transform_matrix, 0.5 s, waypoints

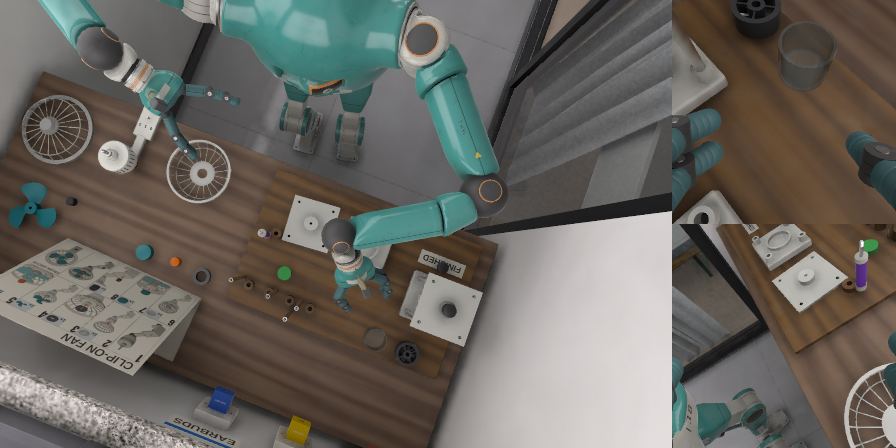R 328 -175 229, 27 74 -62, 80 -53 -29, 126, tips 0 -75 146, 12 74 147, -12 74 147. L 631 230 89, 55 39 -74, 59 -81 0, 80, tips 0 49 146, 12 -48 147, -12 -48 147. Base. Camera 542 138 1086, -7 -1 -100, -20 98 0
right matrix: 0.541 0.797 0.271 0.328 0.417 -0.533 0.736 -0.175 0.731 -0.285 -0.620 0.229; gripper: 0.126; thumb: 0.000 -0.075 0.146; index: 0.012 0.074 0.147; middle: -0.012 0.074 0.147
left matrix: 0.596 0.589 0.545 0.631 0.437 -0.808 0.395 0.230 0.673 0.003 -0.739 0.089; gripper: 0.080; thumb: 0.000 0.049 0.146; index: 0.012 -0.048 0.147; middle: -0.012 -0.048 0.147
base: 0.000 0.000 0.000

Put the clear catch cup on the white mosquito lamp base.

left matrix: 0.541 0.672 0.505 0.690 0.493 -0.740 0.458 0.245 0.682 0.001 -0.732 0.088; index: 0.012 -0.047 0.147; middle: -0.012 -0.047 0.147
